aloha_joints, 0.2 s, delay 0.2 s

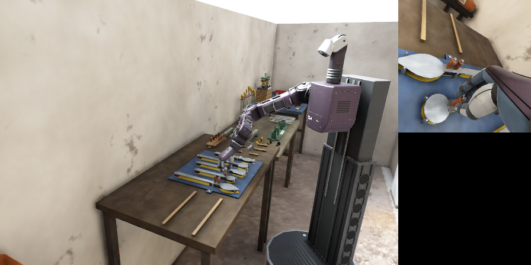R joints 63 24 -83 90 33 -67 64, 556 -3 876, 0 0 -100, 98 19 0, 5, tips 11 30 104, 20 49 106, 5 47 105, -8 36 47, -18 35 43. Torso joints 705. Base. Camera 922 1104 1462, -20 -93 -32, -98 20 1
[1.101, 0.410, -1.455, 1.576, 0.571, -1.162, 1.109, 0.07, 0.011, 0.030, 0.104, 0.020, 0.049, 0.106, 0.005, 0.047, 0.105, -0.008, 0.036, 0.047, -0.018, 0.035, 0.043, 0.705, 0.000, 0.000, 0.000]

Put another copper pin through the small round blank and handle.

[1.147, 0.467, -1.447, 1.654, 0.624, -1.199, 1.103, 0.25, 0.012, 0.024, 0.104, 0.020, 0.056, 0.105, 0.006, 0.056, 0.105, -0.008, 0.035, 0.051, -0.018, 0.034, 0.046, 0.704, 0.000, 0.000, 0.000]
